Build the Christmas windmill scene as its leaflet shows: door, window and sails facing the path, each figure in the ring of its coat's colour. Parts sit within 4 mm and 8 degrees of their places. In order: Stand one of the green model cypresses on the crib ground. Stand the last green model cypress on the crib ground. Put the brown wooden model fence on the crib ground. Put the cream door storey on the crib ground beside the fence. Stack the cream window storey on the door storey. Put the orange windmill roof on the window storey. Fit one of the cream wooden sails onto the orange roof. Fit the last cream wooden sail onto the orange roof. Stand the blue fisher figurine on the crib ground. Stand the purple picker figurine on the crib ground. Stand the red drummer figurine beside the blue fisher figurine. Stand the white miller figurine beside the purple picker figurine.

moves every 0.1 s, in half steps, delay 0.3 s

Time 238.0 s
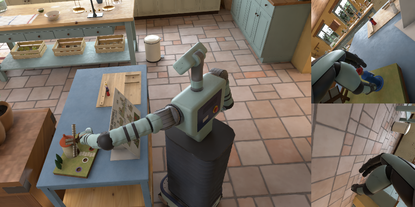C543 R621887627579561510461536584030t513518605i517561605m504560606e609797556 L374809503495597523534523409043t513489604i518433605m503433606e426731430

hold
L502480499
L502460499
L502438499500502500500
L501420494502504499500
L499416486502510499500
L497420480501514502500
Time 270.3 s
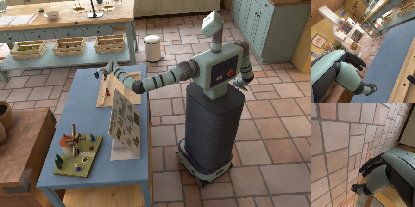C543 R696887693579561489484536592030t513518605i517561605m504560606e665797628 L382773612474596508589527463046t512490604i518431605m504432605e460743544

L502576530502478502500
L503558516
L503536503500494502500
L502518498
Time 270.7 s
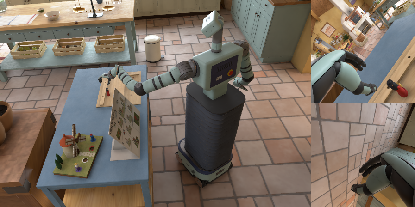C543 R696887694579561489484537592030t513518605i517561605m504560606e665797628 L382792622473596505594528482046t512490604i518431605m504432605e462757557

hold
hold
hold
L500510500
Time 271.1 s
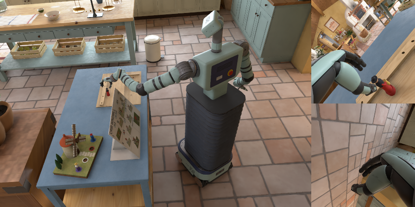C543 R696887694579561489484536592030t513518605i517561605m504560606e665797628 L382800624472596504595529486046t512490604i518431605m504432605e463759560

L500524500
L502534500
L502540500
L502534500
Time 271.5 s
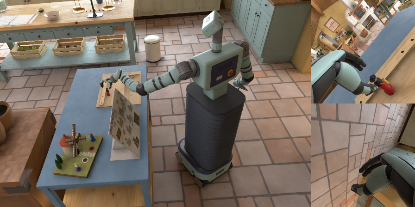C543 R696887694579561489484537592030t513518605i517561605m504560606e665797628 L382803624472596504595529486046t512490604i518431605m504432605e464760561

L502524500
hold
hold
L502496500
